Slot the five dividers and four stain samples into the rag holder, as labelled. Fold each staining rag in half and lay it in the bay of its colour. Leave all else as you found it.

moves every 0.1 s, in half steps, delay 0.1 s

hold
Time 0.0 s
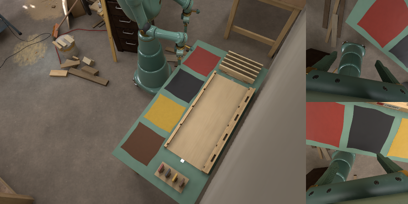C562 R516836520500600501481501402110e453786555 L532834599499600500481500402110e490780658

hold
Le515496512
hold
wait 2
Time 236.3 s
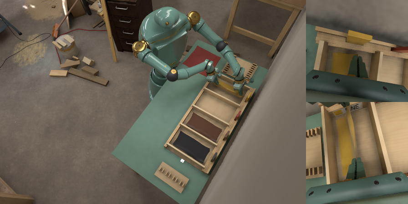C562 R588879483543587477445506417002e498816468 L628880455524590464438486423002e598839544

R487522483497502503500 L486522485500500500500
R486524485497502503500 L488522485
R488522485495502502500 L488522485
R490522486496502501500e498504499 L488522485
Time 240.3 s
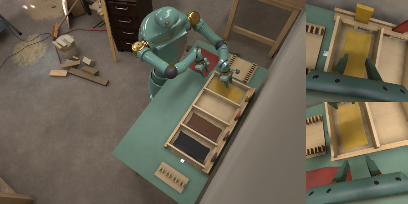C562 R566867502540587472443500418049e496801466 L606868474533591475442499419049e600846554

R489498513 L488502515
R496500505 L496502505502498501500
hold
hold
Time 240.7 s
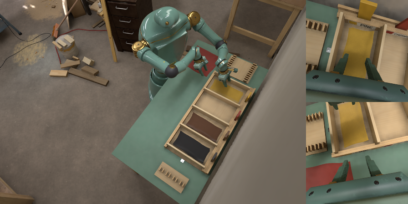C562 R564867504540587472443500418049e497800466 L604868476533591476442500418049e600846554

L499498502
hold
hold
R501498503
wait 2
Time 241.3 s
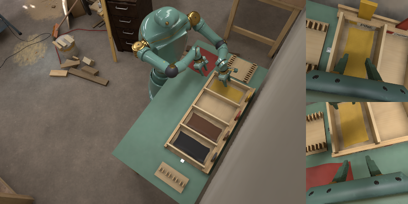C562 R565867504540587472443500418049e497800466 L604868476533591476442500418049e600846554

hold
B497501500
B488504500
B476507499
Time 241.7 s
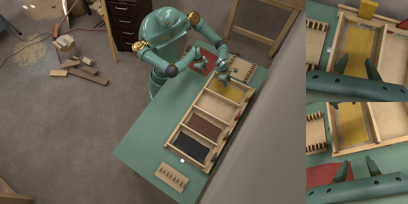C562 R564867506540588472443500418049e496800468 L604869478533591477442500418049e599846556

B464511499
B455514499
B447516499
B443517499
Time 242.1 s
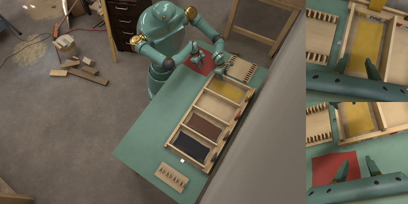C562 R559867522540587472442500418049e492800481 L599868493533591476442500418049e595846569

B441518498
B442517498
B446516499
B453514499
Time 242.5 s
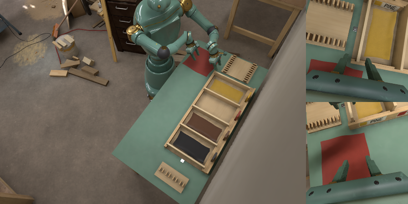C562 R551867549540587472442500419049e483800512 L590868521533591476442500419049e586846599

B464511499
B475508500
B488504500
hold
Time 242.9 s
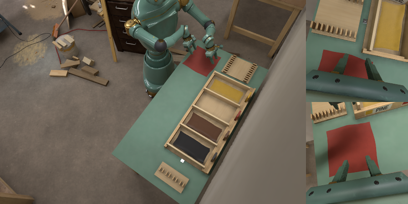C562 R547867561540587471442500419049e480800522 L587868532533591476442500419049e583846609

hold
hold
hold
hold
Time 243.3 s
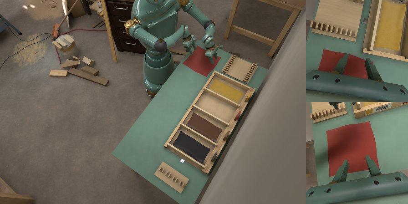C562 R547867560540587472442500419049e479800523 L587868532533591476442500419049e583846610

hold
R503508510 L502508507
R507516522500502500500 L503516516500502500500
R510526531500504500500 L507528523500504500500
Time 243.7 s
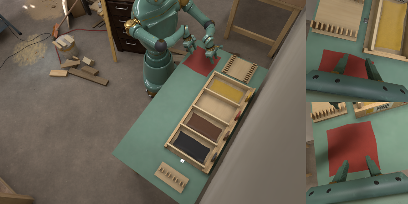C562 R548869562539587472441500419049e481801525 L587870533533591476441500419049e583847612

R512534534500504500500 L508538526500504500500
R512540532500504500500 L509544524500504500500
R510542527500504500500 L504544518500506500500
R505546517500504500500 L502544511
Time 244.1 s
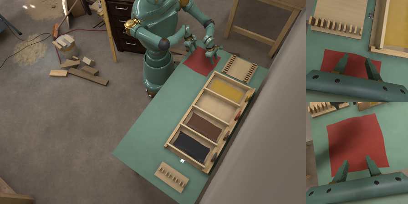C562 R551877569538588470439500421049e487807531 L589879538532591475438500421049e584851619

R501546509 L501544504500502500500
R499548504501502498500 L499546502
R497548501e498546506 L499546502
R500540500500500500500e493550502 L499538502
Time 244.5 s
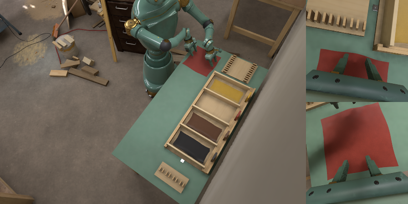C562 R551887570538587470437500422049e488812533 L589888539532591475438500422049e583854622

R498530499e493542502 L500528500
R498514499e496522501 L498514499
R497504501
hold
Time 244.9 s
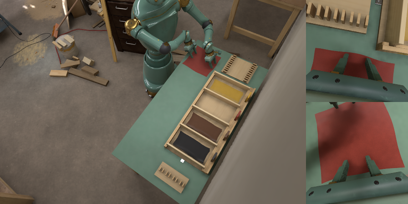C562 R551892570538587470437500422049e486821533 L589893539532591475438500422049e581856623

hold
R500500500
R503504503 L501504503
R505508504 L503508503500502500500
R503510503 L503510503
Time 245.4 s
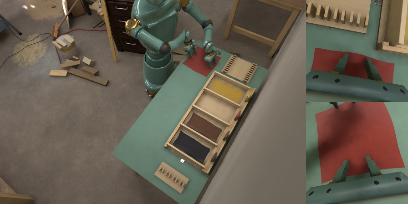C562 R552893570538588470437500422049e487821534 L589894539532591475437500422049e581856623

R502510501 L502510501
R500508500 L501508498
R501506498 L501506498
hold
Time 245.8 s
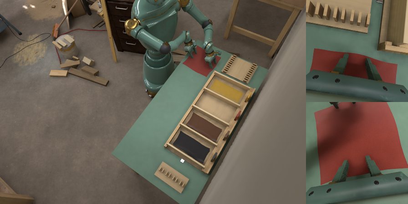C562 R552894570538587469437500422049e487822534 L590895539532591474437500422049e581856624

hold
hold
R500504500
L500504500
hold
R501506498
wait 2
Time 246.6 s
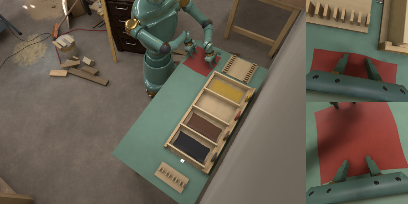C562 R552894570538587470437500422049e487822534 L590895539532591474437500422049e581856624

R500504500500500500496 L501506498500500500496
hold
hold
R501506498 L500504500
R501506498500500500495 L500504500500500500495
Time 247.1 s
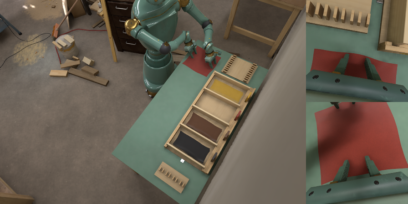C562 R552894570538587469437500422046e487822534 L590895539532591474437500422045e581856624

hold
R500504500499500502497 L500506500500500500497
hold
R500504500502500501497 L500506500499500502497
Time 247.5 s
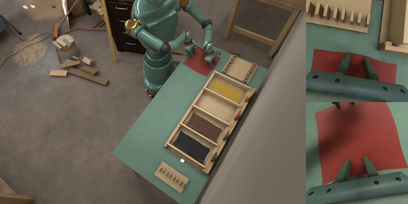C562 R552894570538587469437500422038e487822535 L590895539532591474437500422038e581856624

R501506498
R501506498500500500497
R501504498
R500504500499500502496 L500506500502500501495
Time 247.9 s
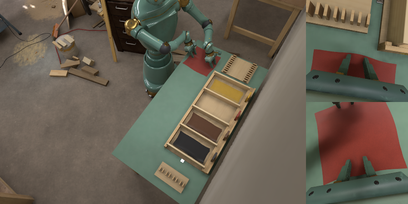C562 R552894570538587469437500422034e487822534 L590895539532591474437500422036e581856624

hold
L500506500500500500497
R501506498
R501506498500500500495 L500504500500500500496
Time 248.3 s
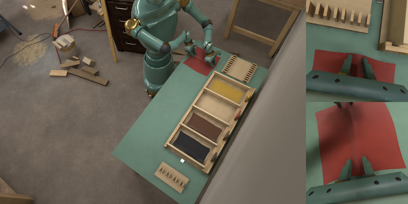C562 R552894570538587469437500422030e487822535 L590895539532591474437500422029e581856624

R499504497
R499504497 L500506500
hold
R499506497500500500495 L500506500500500500495
hold
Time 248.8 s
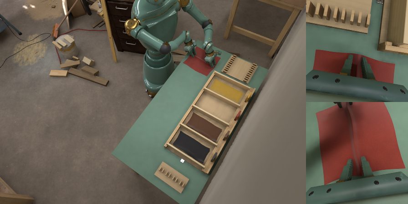C562 R552894570538587469437500422021e487822534 L590895539532591474437500422021e581856624

R501506498501500503497
hold
R500504500500500500497 L500506500501500503494
R498504499500500500500
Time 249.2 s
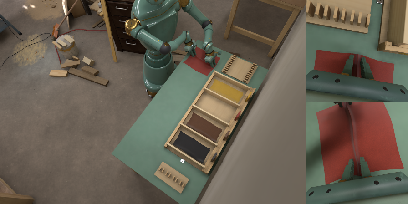C562 R552894570538587470437500422018e487822534 L590895539532591474437500422021e581856624

R499506497500500500497 L500506500500500500500
hold
R500504500499500502496 L500506500500500500495
hold
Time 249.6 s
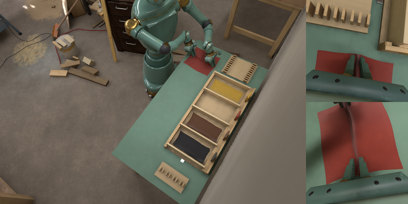C562 R552894570539587469437500422014e487822534 L590895539532591474437500422015e581856624

R500506500
hold
R501506498502500501497 L500506500502500501497
hold
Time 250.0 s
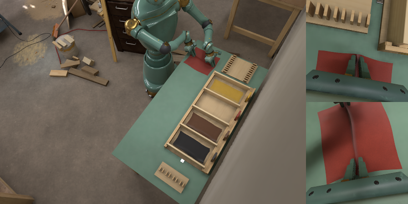C562 R552894570538587469437499422006e487822534 L590895539532591474437500422007e581856624

R500504500
hold
R500506500500500500495 L500506500500500500495
hold
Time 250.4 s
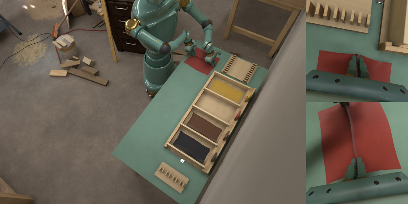C562 R552894570538587469437500422002e487822534 L590895539532591474437500422002e581856624

hold
hold
hold
R500504500
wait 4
R502500501 L500502500
R502494501 L500494500
R500482500 L500484500
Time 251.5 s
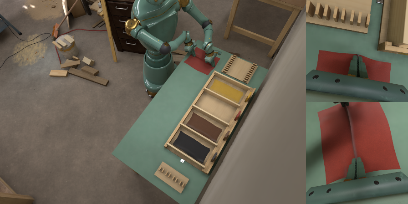C562 R552894570538587469437500422002e487822534 L590895539532591475437500422002e581856623

R497472501 L500474500
R499468502 L500466500
R500464500 L499464502
R500464500 L499464502
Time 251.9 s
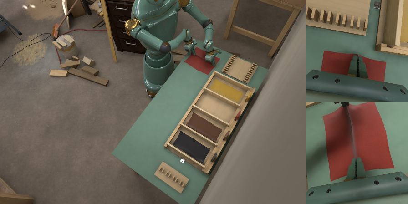C562 R552887570538587469437500422002e487818533 L590888539532591474437500422002e582854622

R500462500 L500462500
R500462500 L500462500
R499464502 L500464500
R499464502 L500462500
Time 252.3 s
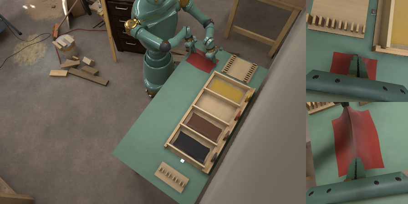C562 R552879570538587470437500422002e487813532 L590880539532591475437500422002e584852621

R500462500 L497462501
R500462500 L497462501
R500462500 L500462500
R500462500 L500464500
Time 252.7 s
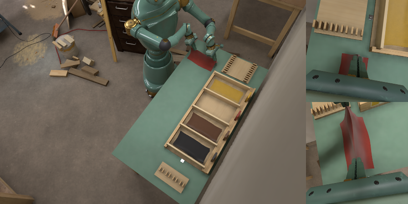C562 R552871570538587470437500422002e487807531 L590872539532591475437500422002e586849619

R498464499 L500464500
R497464501 L499462502
R499462502 L497462501
R500462500 L498462499
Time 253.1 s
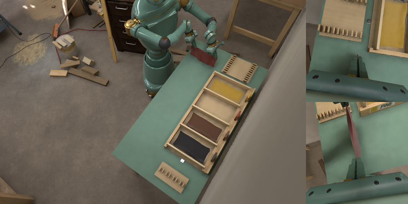C562 R552863570538587469437500422002e487802531 L590864539532591475437500422002e588844617

R500464500 L500464500
R500464500 L500462500499500502500
R499462502 L499462502
R499462502 L499462502e517464495
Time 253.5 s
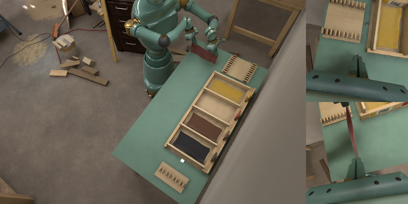C562 R552855570538587469437500422002e486796531 L590856539532591474437500422002e590838615

R499462502 L497464501e520456498
R500466500 L498466499
R500472500 L500470500
R500478500 L499478502
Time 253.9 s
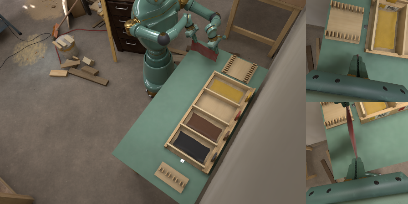C562 R552848570538587469437500422002e485792531 L590849539532591474437500422002e594830614

R500484500 L499486502
L500490500
L500496500
R497498501
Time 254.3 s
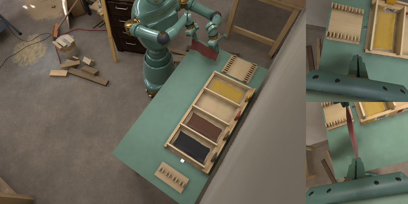C562 R552846570538587469437500422002e485790531 L590847539531591474437500422002e594829614

hold
hold
R500500500
hold
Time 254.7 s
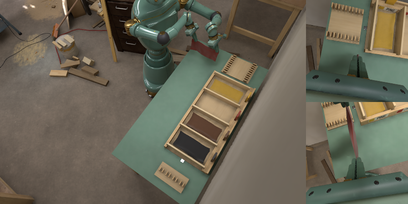C562 R552846570538587469437500422002e485790531 L590847539531591474437500422002e594829614

B501499500
B503497500
B506496500
B508494500
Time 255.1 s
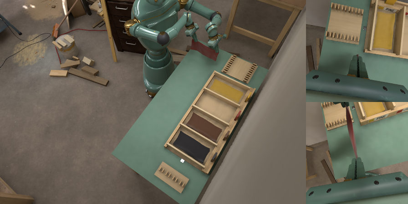C562 R552846569538587469437500422002e485790529 L590847537531591474437500422002e594829613

B510492499
B512491499
B513490499
B515488499
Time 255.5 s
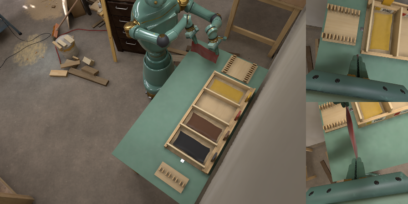C562 R551846563538587469437500422002e485790525 L589847532531591474437500422002e594829608

B517487500
B519486500
B521484499
B522483499
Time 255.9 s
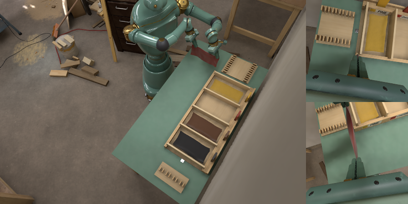C562 R550846552538587469437500422002e483790513 L588847521531591474437500422002e593829596

B522483499
B524481499
B525481498
B526480498
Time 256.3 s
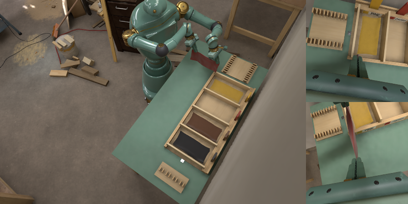C562 R549846539538587469437500423002e482790500 L587847507531591474437500423002e591829582

B526480499
B526480499
B526480499
B526479499
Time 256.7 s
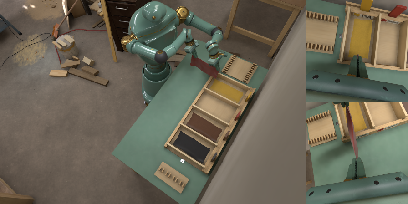C562 R547846524537587469437500423002e480790486 L585847493531591474436500423002e590829568

B527479499
B527480499
B525481498
L499498502 B525481498
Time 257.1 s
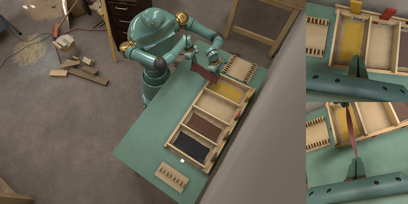C562 R546846510537587469436500423002e478790472 L584847478531591474436500423002e589829553

B524481499
B523482499
B522483499
B521484499
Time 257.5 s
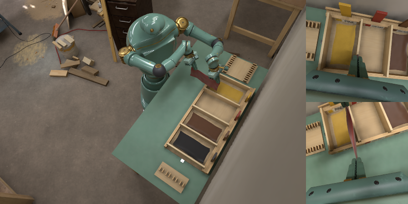C562 R544846498537587469436500423002e477790462 L582847466531591474436500423002e588829543

B520485499
B518487499
B516488499
B514489500
